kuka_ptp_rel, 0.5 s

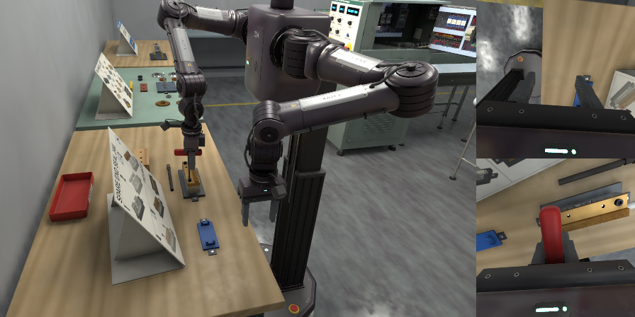R joints 102 -4 -127 103 -51 3 -154, 346 36 128, 0 0 -100, -19 -98 0, 18. L joints 89 113 -111 133 -73 -15 17, 226 411 167, 0 0 -100, 100 0 0, 64. Torso joints 902. Base. Camera 478 1036 725, -25 -83 -49, -96 26 4

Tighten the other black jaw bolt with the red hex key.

R: PTP_REL {A1 -2.87, A2 1.21, A3 2.70, A4 -1.23, A5 -3.70, A6 -1.39, A7 16.13}
R: GRIP(0.0)
